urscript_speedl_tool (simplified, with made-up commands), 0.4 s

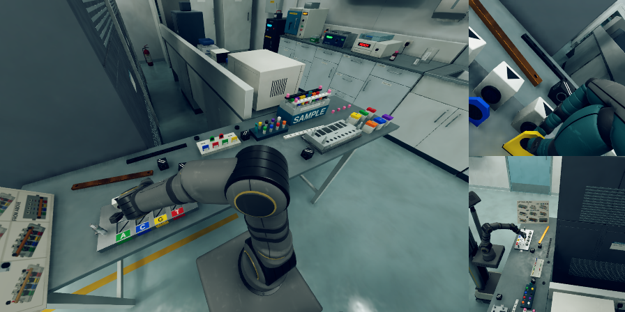R -300 516 300, -6 99 15, -40 -16 90, 0, tips 13 31 104, 14 43 105, 5 37 54. Base. Camera 583, 0 72 70, 100 0 0

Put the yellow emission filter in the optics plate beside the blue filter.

speedl(in_tool([0.000, -0.003, 0.023, 0.00, 0.00, 0.00]), a=5)
rq_move(255)
set_thumb([0.000, 0.000, 0.000])
set_index([0.000, 0.000, 0.000])
set_middle([0.000, 0.000, 0.000])
set_base([0.000, 0.000, 0.000])
